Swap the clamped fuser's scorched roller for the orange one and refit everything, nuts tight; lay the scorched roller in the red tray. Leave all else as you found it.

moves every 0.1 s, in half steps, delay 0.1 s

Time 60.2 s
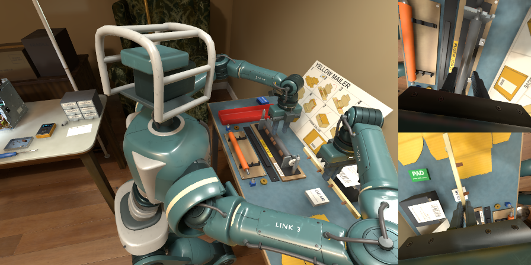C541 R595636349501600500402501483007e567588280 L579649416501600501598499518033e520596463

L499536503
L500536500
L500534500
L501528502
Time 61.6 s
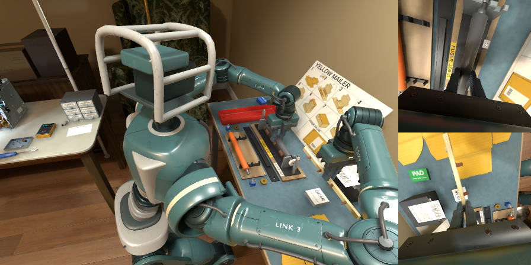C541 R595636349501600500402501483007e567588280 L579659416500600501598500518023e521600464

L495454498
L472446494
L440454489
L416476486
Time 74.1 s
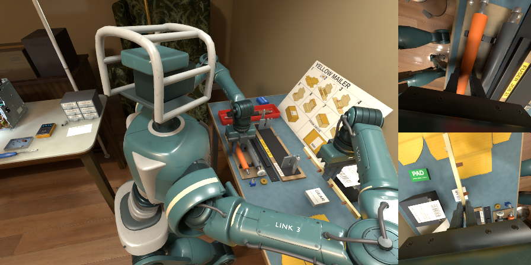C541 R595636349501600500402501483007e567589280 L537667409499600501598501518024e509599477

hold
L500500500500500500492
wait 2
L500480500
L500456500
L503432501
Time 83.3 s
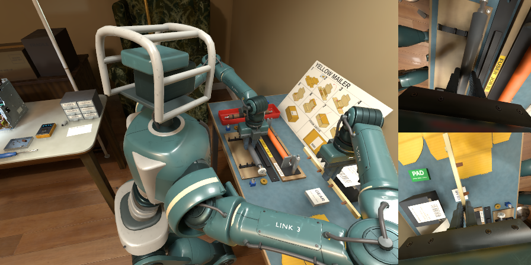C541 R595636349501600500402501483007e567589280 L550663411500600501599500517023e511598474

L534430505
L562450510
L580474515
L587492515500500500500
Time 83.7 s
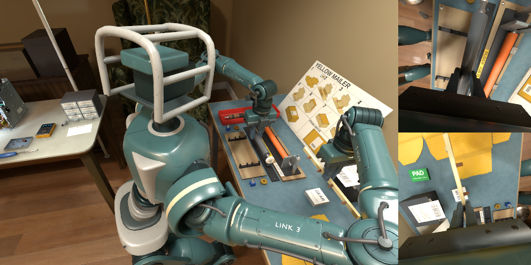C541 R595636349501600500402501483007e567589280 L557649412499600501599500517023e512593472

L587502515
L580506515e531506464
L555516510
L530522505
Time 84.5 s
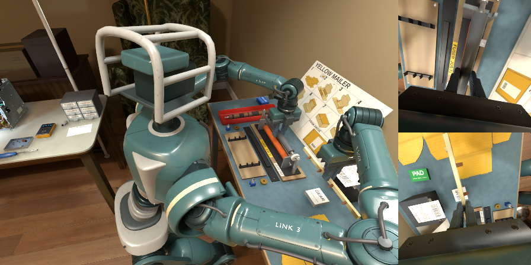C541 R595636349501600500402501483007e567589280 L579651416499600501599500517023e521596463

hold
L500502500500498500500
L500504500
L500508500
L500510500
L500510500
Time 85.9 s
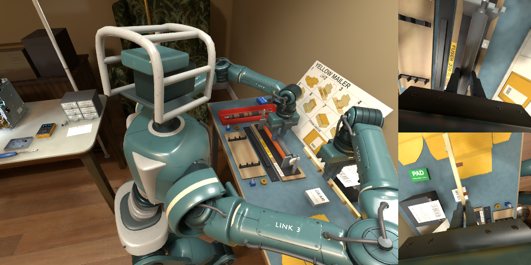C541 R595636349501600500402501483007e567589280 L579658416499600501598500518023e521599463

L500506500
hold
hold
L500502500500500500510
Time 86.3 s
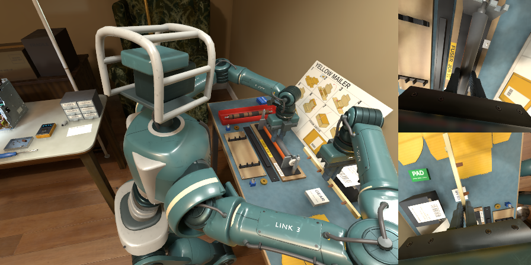C541 R595636349501600500402501483007e567589280 L579659416499600501598500518023e521600463

L500502500500500500508
hold
hold
L500492500
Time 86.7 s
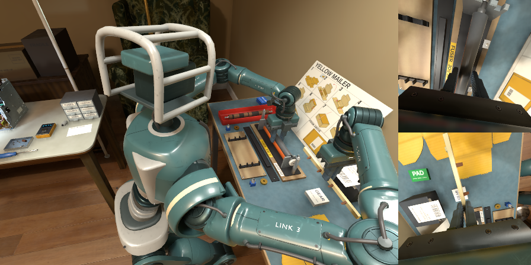C541 R595636349501600500402501483007e567589280 L579659416500600501598500518031e521600463

L500472500
L493452504500506500500
L476442515500522500500
R497500508 L455450530500542500489
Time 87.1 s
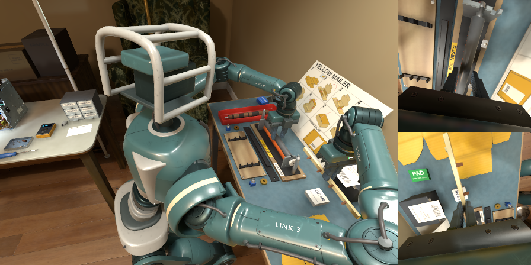C541 R595636349501600500402501483007e567589280 L579654416499600501599500516031e521598464

R495500530 L436474545500560500500
R491498557 L422494554500572500500
R488498581 L418500559499578503500e429508567
R485500596e519478583 L417500557499578503500e426510561
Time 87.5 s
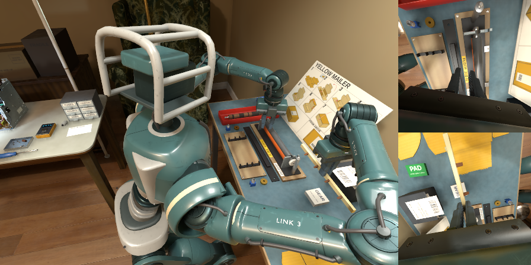C541 R594636358501600500402501483007e570587289 L563647427500600501594500467020e506597479

R484500603e516478591 L419502556501578502500e421514557
R482500604e513486595 L417502557501578502500
R482500604e507492596 L417500557499578503500
R484500603500498500500e502496598 L422506554499574503500
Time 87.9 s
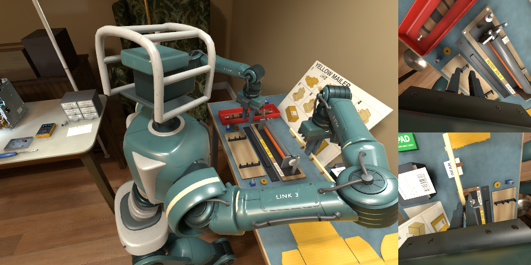C541 R591636377501600499402500483007e572583305 L548647438500600501566501425020e492599488

R484498603e496498599 L430524548500566500500
R482500604e489502600 L445538538500552500500
R483504601e482508600 L470542520499530503500
R487518592e480516592 L490534507
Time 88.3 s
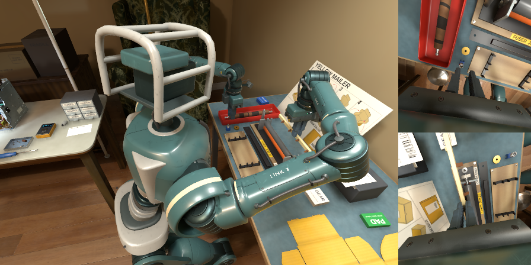C541 R587636400500600499402500482007e571583327 L533651448500600500522500402020e474605495

R490544571 L498518501501502502500
R494560544
R499556519
R500540504
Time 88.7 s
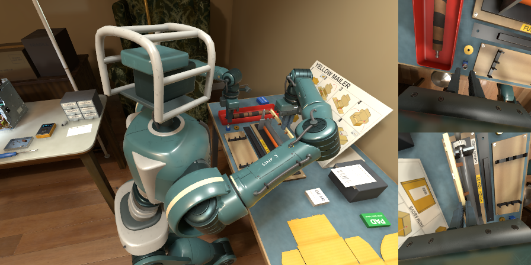C541 R584645417501600499402500482007e569590344 L531656449499600501517501401020e473607496

R500520500
hold
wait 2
R500502500
R500504500
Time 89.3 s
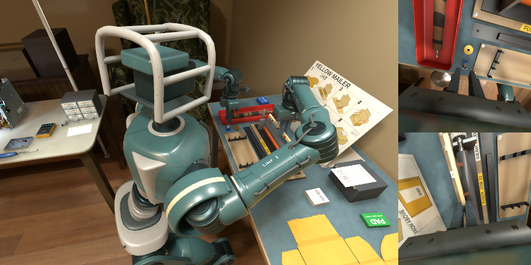C541 R584649417501600499402501482007e569591344 L531656449499600501517501402020e473607496

R500508500
R500510500500502500500
R502512499
R502510499
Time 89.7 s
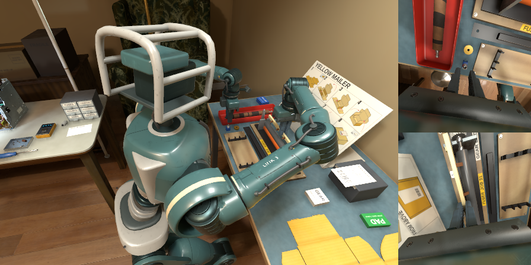C541 R584651417501600499402501482007e570592344 L531656449499600501517501402020e473607496

R500510500
R500510500
R500508500
R500504500
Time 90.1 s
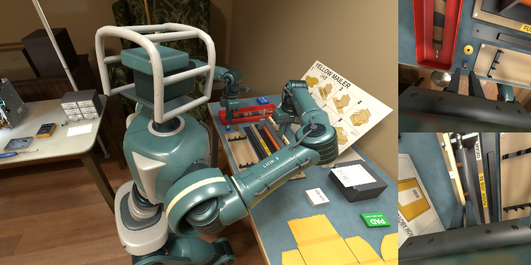C541 R584653417501600499402501483007e570593344 L531656449499600501517501401020e473607496

hold
hold
R500500500
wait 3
R500500500500500500510
R500500500500500500507
hold
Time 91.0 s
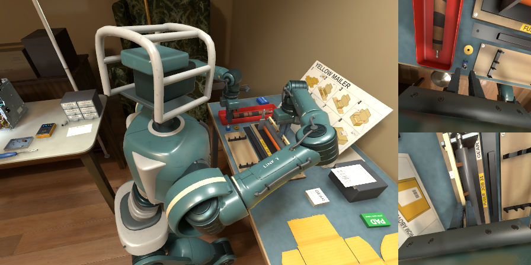C541 R584653417501600500402501483014e570593343 L531656449499600501517501402020e473607496

hold
R500492500
R499474498500498500500
R490462489500488500500
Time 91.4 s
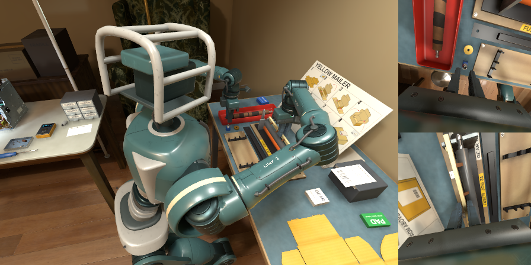C541 R584652417501600500402500482014e570593343 L531656449499600501517501402020e473607496

R472462463500466500500
R454472438500444500506
R445486425498432501500
R439496422498426501500
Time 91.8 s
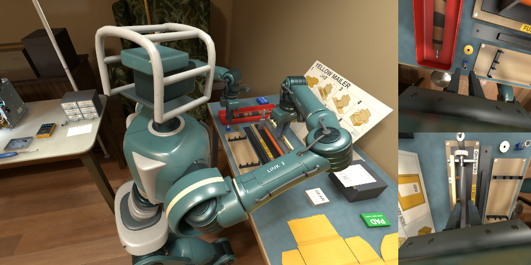C541 R577645407501600500411501454020e572588335 L531656449499600500517501401020e473607496

R438500420498424501500
R437502418498422501500e507498424
R437502418499422503500
R437502418499424503500
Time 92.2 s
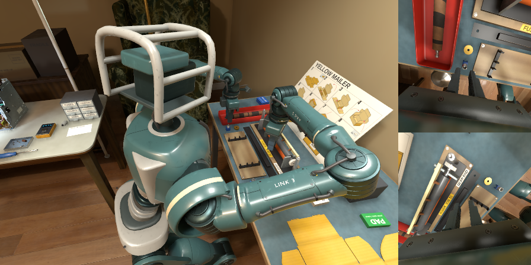C541 R562645388501600500458501409020e574587314 L531656449499600500517501401020e473607496

R437502418498424501500
R441512422498428501500
R450536436496440502500e502522456
R465552455496458502500e504524473
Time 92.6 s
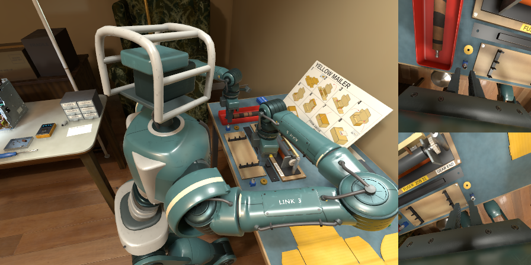C541 R550647373501600501504501400020e575590303 L531656449499600500517501402020e473607496

R483552477498478501500e506524490
R495540494
R499520498
hold
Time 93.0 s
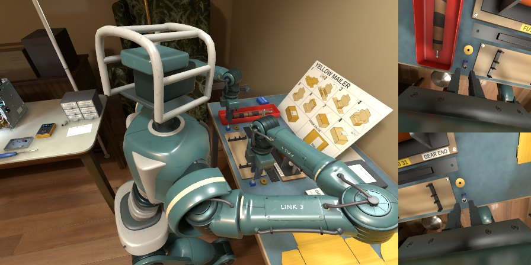C541 R547656369501600500518500402020e576594300 L531656449499600501517501402020e473607496

hold
R501518502 L500518500499498498500
R499536503502500499500 L500536500501496497500
R498544501 L500544500
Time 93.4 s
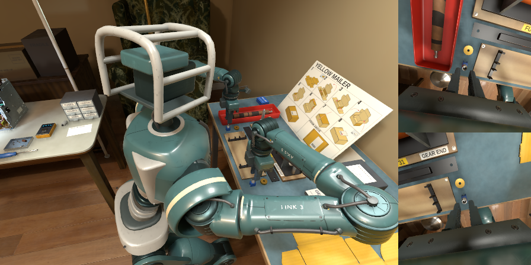C541 R547659369501600500518500402020e576596300 L531659449500600500518500402020e473608496

R498542501 L502542499
R500538500 L500538500
R500530500 L500532500
R500518500 L500518500
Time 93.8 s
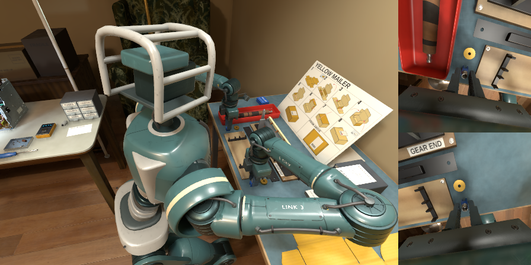C541 R546669369501600500518500402020e578601302 L531668449500600501519501402020e473612496

hold
hold
R500500500500498500490 L500498500500500500489
hold
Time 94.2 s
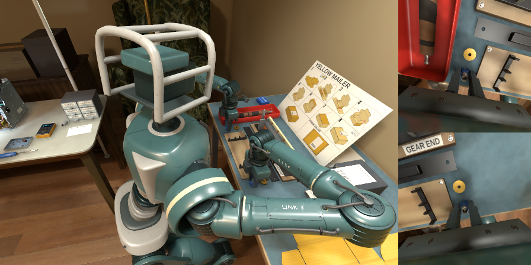C541 R546669369501600501518500402019e578602302 L531669449500600501519501402020e473612496

R500500500500500500500
hold
R500500500500500500496
R500500500500500500505
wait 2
R500478500 L500480500
R500454500 L500454500
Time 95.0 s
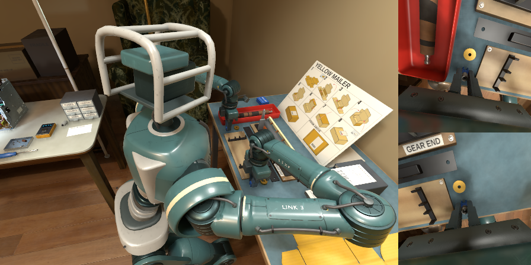C541 R547669369501600501519500402014e578602302 L531669449500600501519501402013e473612496

R500430500e488458490 L502430499
R505416502 L508416498
R524416515 L529418494e530460489
R546430528 L555432489
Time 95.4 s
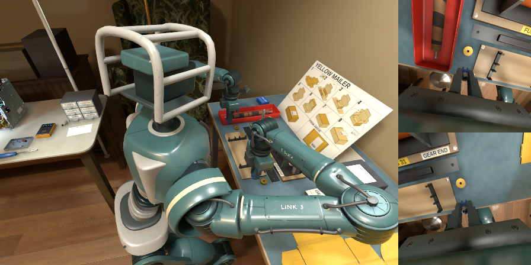C541 R547655369501600501519501402014e576594300 L532655449500600501519501402013e474607496

R567460542 L580462485
R580486549501502502500 L593488483499502498500
R587498549 L599498482
R586500548e505504536 L601500486
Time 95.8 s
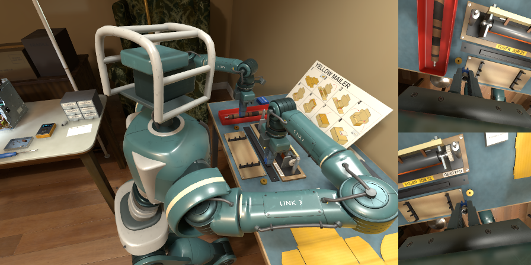C541 R561645377500600500518500402014e576592304 L548645446500600501518501402013e488601490

R586502539 L597502495
R583502529 L588504504
R563510517500500500500 L565510507
R540514508 L539516506
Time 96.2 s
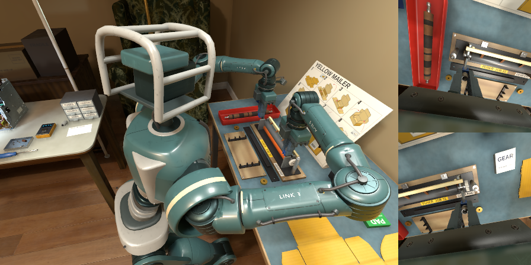C541 R579645386500600501518501402014e577594311 L569645444500600500518500402013e504601481

R518510504 L519512506
hold
R500500500
hold
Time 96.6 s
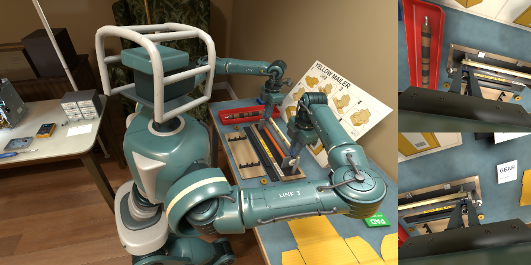C541 R585647387500600500518500402014e577596312 L574647445501600501518500402013e507602479

hold
R503502501 L499502503
R503504501501500497500 L499504503
R501508502 L498508501
R500510500 L500510500
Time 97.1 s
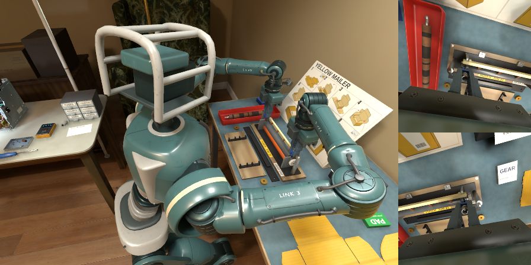C541 R585648387501600501518501402014e577596312 L574648445501600501518500402013e507602479

R500512500 L500510500e500498500
R500512500 L500510500500502500500e500498500
R500512500 L500508500
R500512500 L500510500
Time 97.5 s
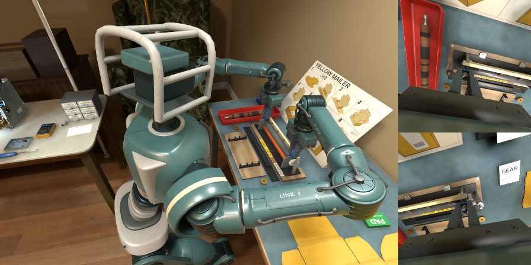C541 R585650387501600501518501402014e578597312 L574650445501600501518500402013e507602480

R500512500 L500510500
R500512500 L500510500
R500508500 L500508500
R500504500
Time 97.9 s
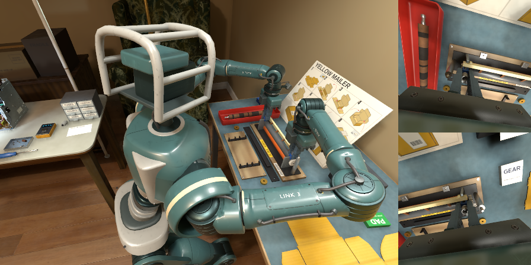C541 R585653387501600501518501402014e578598312 L574652445501600500517500402013e507604480

L500502500
hold
hold
R500502500498500501510 L500500500500500500510
R500502500498500501506 L500500500500500500506
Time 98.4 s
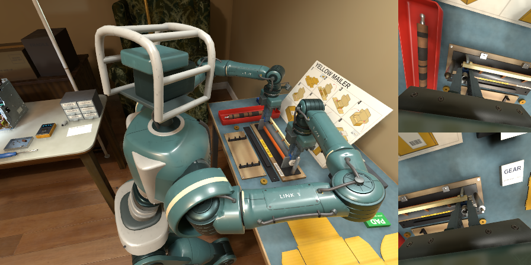C541 R585653387501600500518500402014e578598312 L574652445501600501517500402014e507604480

R500502500500500500500
hold
R500490500 L500490500
R500472500 L500470500
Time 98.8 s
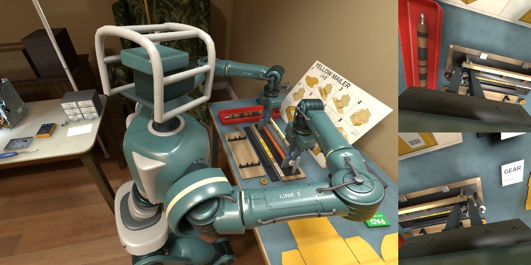C541 R585653387501600500518500402020e578598312 L574652445501600501517500402019e507604480

R497452504500506500500 L497450504
R491440509500518500500 L493436513
R480450522500538500525e489464522 L483442532500500500516
R466480538500564500500e489472535 L467470562
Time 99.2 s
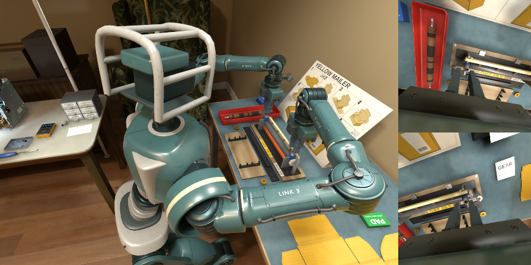C541 R584643389501600501508500400020e577594313 L573641447501600501517500402020e506600480

R458506549500582500500e491482543 L458494583
R455514553500588500500e491486548 L455502587
R454512551502588499500e488484549 L459500573501500502500
R454512551503590501500e485484549 L470500554
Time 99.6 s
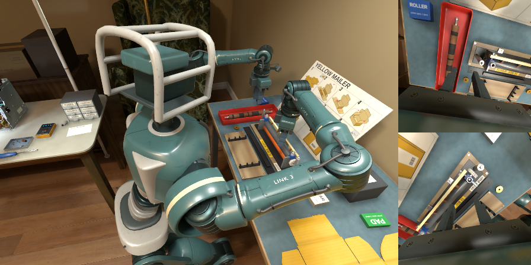C541 R575643399501600500450500414045e575589323 L564639464501600500517500402035e495600487

R456514550501588502500 L482500534
R457512547500584500500 L492500515
R462510540500572500500
R473508530502556499500
